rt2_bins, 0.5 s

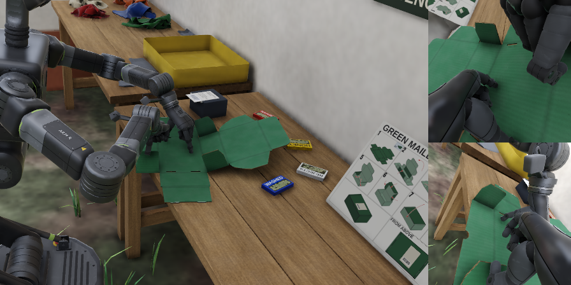R 427 -42 52, 6 15 -99, 36 92 16, 29, tips 16 17 107, 16 77 108, 6 43 74, -10 40 66, -21 39 59. L 531 35 13, 0 -2 -100, -67 74 -2, 72, tips 15 14 121, 15 -102 125, 6 -43 74, -10 -40 66, -22 -39 60. Base. Camera 276 -1412 851, 22 84 -49, 97 -21 9

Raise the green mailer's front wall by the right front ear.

0 108 76 141 114 133 157 189 128 131 128 128 124 127 128 128 128 128 128 127 128 128 128 128 128 128 128 128 128 104 128 128 128 128 128 128 128 128 128 128 128 128 128 128 128 128 128 128
